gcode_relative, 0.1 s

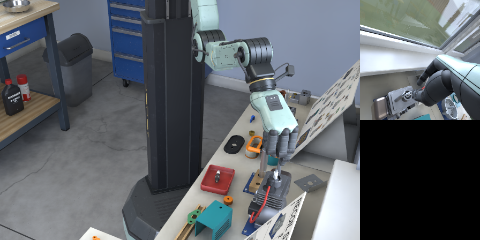R 747 -1 243, 7 1 -100, 100 -3 7, 8, tips 19 37 149, 21 75 151, 8 53 89, -14 48 79. Camera 1486 -505 887, -80 27 -53, 31 95 0

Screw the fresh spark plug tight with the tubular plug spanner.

G91 G1 X0.7 Y0.2 Z1.1 A0.0 B0.0 C0.0 S7.0
